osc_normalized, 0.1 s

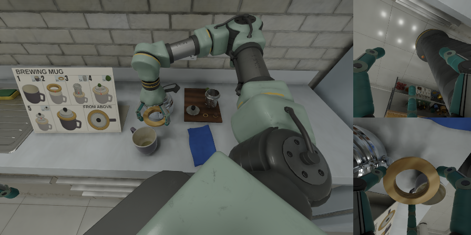R 426 -267 139, 0 0 -100, -56 83 0, 106, tips 0 -62 147, 53 29 147, -52 29 147. L 362 207 253, 0 0 -100, 12 -99 0, 117, tips 0 67 147, 57 -33 147, -57 -33 147. Base. Head -44 48. Camera 82 -55 573, 48 -46 -75, -69 -72 0

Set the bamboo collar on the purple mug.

[-0.014, 0.148, 0.001, 0.003, 0.002, -0.030, -0.28, 0.000, 0.000, 0.000, 0.000, 0.000, 0.000, 0.000, 0.000, 0.000, 0.000, 0.002, 0.000, 0.000, 0.000, 0.000, -0.64, 0.000, 0.000, 0.000, 0.000, 0.000, 0.000, 0.000, 0.000, 0.000, 0.000, 0.000, 0.000, 0.000, 0.000]
